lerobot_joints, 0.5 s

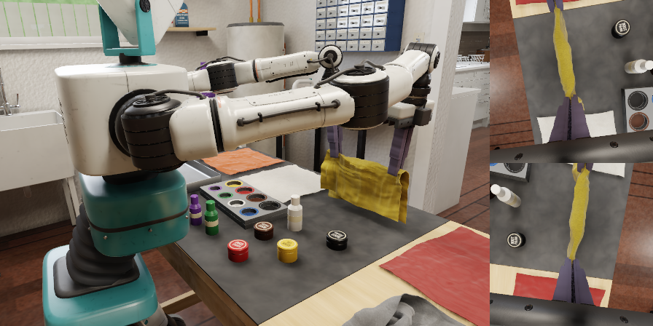R joints 97 22 -86 47 -84 97 -70, 616 -203 153, -2 10 -99, 99 10 0, 2. L joints 96 -5 -81 37 -88 94 -41, 594 -21 153, 2 -13 -99, -99 -11 0, 2. Torso joints 322. Base. Camera -80 -752 448, 44 84 -31, 88 -47 -3
{"right_j1.pos": 96.8, "right_j2.pos": 21.7, "right_j3.pos": -86.0, "right_j4.pos": 46.6, "right_j5.pos": -84.0, "right_j6.pos": 97.2, "right_j7.pos": -70.1, "right_grip.pos": 2, "left_j1.pos": 95.7, "left_j2.pos": -4.6, "left_j3.pos": -81.4, "left_j4.pos": 37.0, "left_j5.pos": -88.0, "left_j6.pos": 93.5, "left_j7.pos": -41.4, "left_grip.pos": 2, "t1.pos": 322.5, "forward.pos": 0.0, "left.pos": 0.0, "turn_left.pos": 0.0}

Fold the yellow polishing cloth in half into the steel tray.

{"right_j1.pos": 100.6, "right_j2.pos": 25.2, "right_j3.pos": -84.4, "right_j4.pos": 54.8, "right_j5.pos": -82.1, "right_j6.pos": 101.5, "right_j7.pos": -64.5, "right_grip.pos": 0, "left_j1.pos": 99.3, "left_j2.pos": -0.1, "left_j3.pos": -79.3, "left_j4.pos": 46.8, "left_j5.pos": -85.6, "left_j6.pos": 97.8, "left_j7.pos": -35.1, "left_grip.pos": 1, "t1.pos": 322.5, "forward.pos": -0.1, "left.pos": 0.0, "turn_left.pos": 0.0}
